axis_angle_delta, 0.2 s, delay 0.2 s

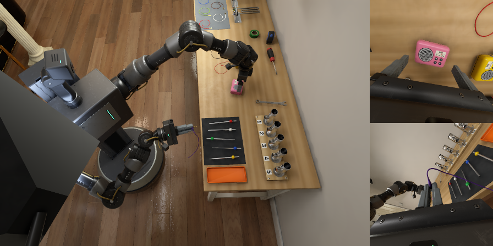R 463 292 175, 53 85 -3, 49 -33 -81, 7. L 438 725 69, 0 0 -100, -49 87 0, 110. Camera 766 16 1063, -34 28 -90, 72 69 -6

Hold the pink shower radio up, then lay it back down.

right position: 0.0 0.0 0.0; gripper: 0.0
left position: 0.0 -0.1 -2.5; rotation: 0.35 -0.53 0.78 0.1
